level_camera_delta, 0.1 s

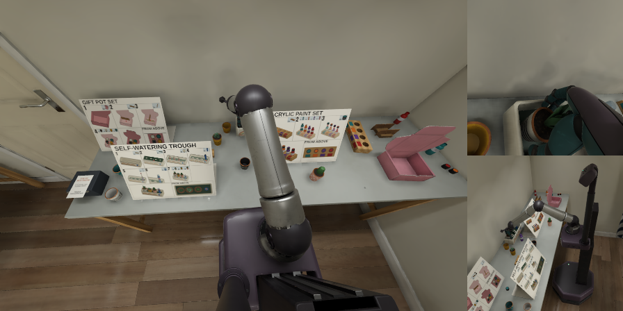R 60 697 714, 1 100 -1, 59 0 81, 64, tips 15 7 124, 23 86 125, 6 86 125, -10 40 66, -21 39 60. Base. Camera 1589, 0 84 55, 100 0 0

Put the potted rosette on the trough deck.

R500460500500500500499t500500500i500500500m500501500r500500500l500500500 B500500500
